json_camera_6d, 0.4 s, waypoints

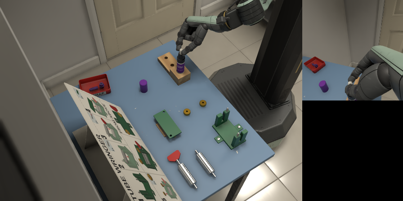R 111 -181 1172, -47 75 46, -57 -66 49, 0, tips 20 44 148, 22 70 150, 8 54 76, -13 51 67. Base. Camera 1036, -4 -56 -83
{"arm": {"position": [0.111, -0.181, 1.172], "rotation": [-0.671, 0.028, -0.741, -0.570, -0.659, 0.491], "gripper": 0.000, "thumb": [0.020, 0.044, 0.148], "index": [0.022, 0.070, 0.150], "middle": [0.008, 0.054, 0.076], "ring": [-0.013, 0.051, 0.067]}, "base": [0.000, 0.000, 0.000]}

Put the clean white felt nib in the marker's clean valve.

{"arm": {"position": [0.111, -0.179, 1.174], "rotation": [-0.671, 0.028, -0.741, -0.570, -0.658, 0.492], "gripper": 0.000, "thumb": [0.022, 0.054, 0.145], "index": [0.023, 0.060, 0.147], "middle": [0.008, 0.053, 0.076], "ring": [-0.013, 0.050, 0.068]}, "base": [0.000, 0.000, 0.000]}
